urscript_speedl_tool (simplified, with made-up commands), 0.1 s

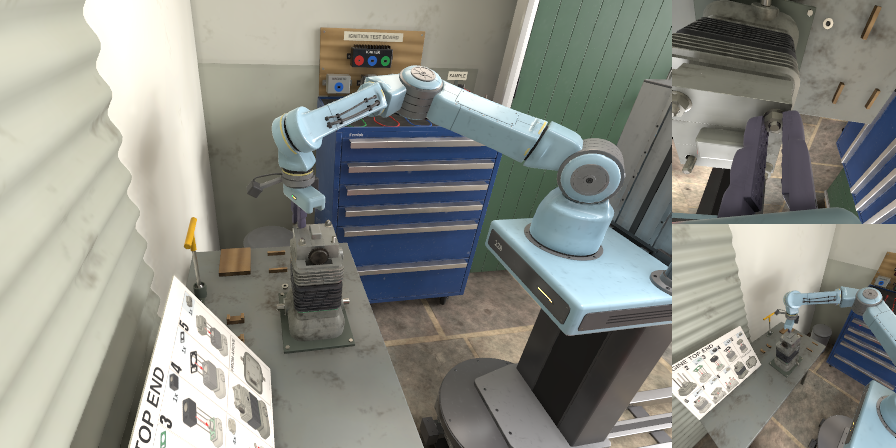R -63 438 753, 0 100 0, -56 0 83, 12. Camera 691, 2 51 86, 100 -5 0

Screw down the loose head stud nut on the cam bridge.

speedl(in_tool([-0.012, 0.002, 0.000, 0.00, -0.01, 2.01]), a=5)
rq_move(254)
